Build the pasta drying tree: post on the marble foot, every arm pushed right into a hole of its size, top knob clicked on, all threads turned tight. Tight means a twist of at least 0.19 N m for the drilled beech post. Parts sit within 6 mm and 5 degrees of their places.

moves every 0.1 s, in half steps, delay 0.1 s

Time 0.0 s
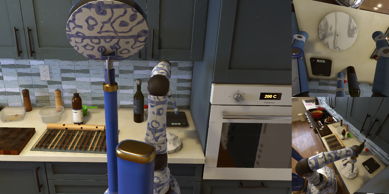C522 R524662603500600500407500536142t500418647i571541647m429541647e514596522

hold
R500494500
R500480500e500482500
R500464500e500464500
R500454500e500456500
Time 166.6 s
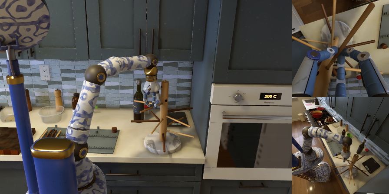C522 R509653597504600503440501580004t500486647i506506645m494506644e445592541

R486500533514550508500
R489498535515550506500
R494498534515548506500
R498500534515548505500
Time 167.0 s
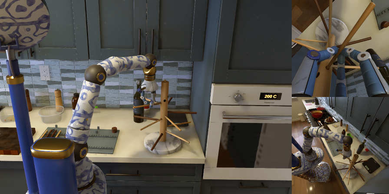C522 R506653604502599510469491595005t500486647i506506645m494506644e445592542

R501500533514548502500
R504500530513544499500
R504500526513536501500t500509496i493494496m505495497
R503500514509520500500t500503499i498498499m502498499
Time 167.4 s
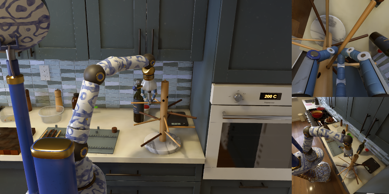C522 R506653611505598519504481598005t500486647i506506645m494506644e443592543

Rt500499500i501500500m499500500
Rt500499500i501501500m499501500
R503500499500500500500t500499499i501501499m498501499
Rt500498499i502501499
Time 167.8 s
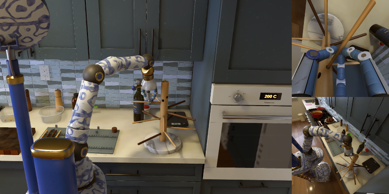C522 R507653612506598521507479598009t500484648i508507646m493507645e443592542

Rt500496500i503502500m497502500
Rt500497500
Rt500499500i505502501m496501502
Rt500501500i505501501m496501502
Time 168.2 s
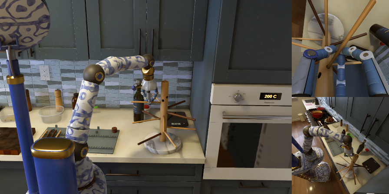C522 R507653612506598521507479598015t500480647i510508645m490508644e443592542

R498498499t500499500i506501501m494502502
R496488498i505501501m494502501
R491474496499500502500
R476464494500498504500
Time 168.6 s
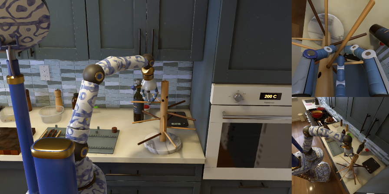C522 R506651611506598520507479598023t500480647i516510647m484510646e443591542

R461460494500496509500
R456466496
R459478500
R474488500
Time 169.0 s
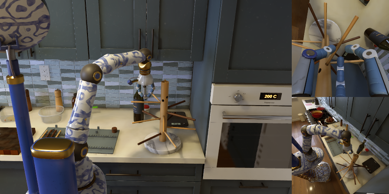C522 R498644611502598521506479598025t500479647i517510647m483510647e439590538

R489496500
hold
hold
hold
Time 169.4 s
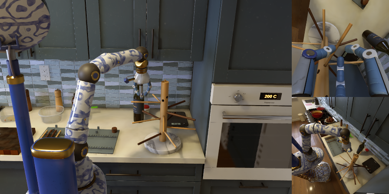C522 R496643611502598521506479598025t500479647i517510647m482510647e439589538

R467512505500492500500
R432524512498482499500
R402532514496474498500
R389538515495466496500
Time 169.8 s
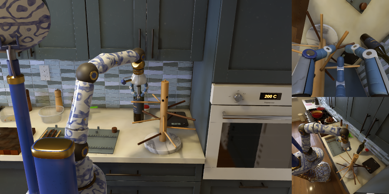C522 R483647613500598520495480598025t500479647i517510647m482510647e434587534

R385544513495458496500
R384546511495452496500
R385548509494450498500
R384548506493448497500
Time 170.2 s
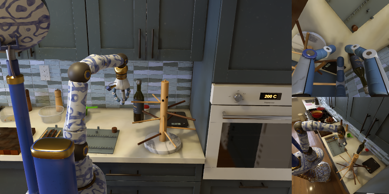C522 R461656615498599517466484593025t500479647i517510647m482510647e428586529

R385550503493444495500
R387552499493442495500
R386554496493442495500
R387556494493444495500
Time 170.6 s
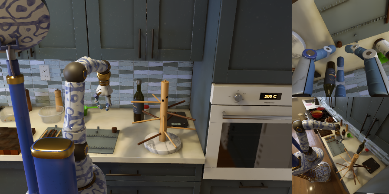C522 R436667615497599510431490571025t500479647i517510647m482510647e425586529

R389558489493446497500
R390558487493448497500
R391560485495450496500
R392560483495452496500
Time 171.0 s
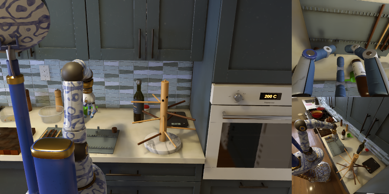C522 R412680612498600504408497539025t500479647i517510647m482510647e422587534

R392562482494458498500
R392562483496464498500
R398564484498474499500
R409564484498484499500
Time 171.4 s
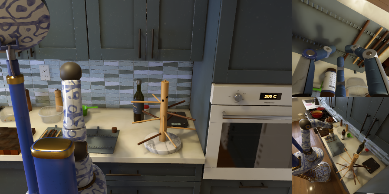C522 R389693608500600500400500510025t500479647i517510647m482510647e416590544

R437564490500492500500
R467558495
R490538498
R498514499
